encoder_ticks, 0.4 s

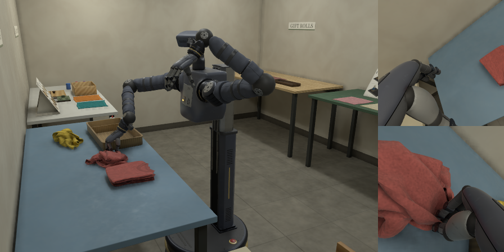R joints 81 41 -112 112 -149 64 -86, 519 -143 19, 0 0 -100, 100 -1 0, 0, tips 15 37 125, 21 52 126, 1 52 127, -12 47 122, -28 49 109. L joints 41 107 12 121 113 -94 33, 319 372 472, 0 0 -100, -100 0 0, 96, tips 15 12 123, 21 -106 124, 4 -106 125, -13 -107 122, -28 -104 102. Torso joints 691. Base. Camera 861 1637 724, -40 -87 -30, -91 42 -1
2964,2514,773,3318,349,2774,1075,0,15,37,125,21,52,126,1,52,127,-12,47,122,-28,49,109,2510,3264,2187,3422,3329,973,2423,96,15,12,123,21,-106,124,4,-106,125,-13,-107,122,-28,-104,102,691,0,0,2048

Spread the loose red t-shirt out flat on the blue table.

2996,2524,785,3339,390,2789,1053,0,21,81,101,18,27,114,5,38,119,-12,48,122,-28,49,109,2512,3263,2186,3423,3329,972,2423,96,15,12,123,21,-106,124,4,-106,125,-13,-107,122,-28,-104,102,691,0,0,2048
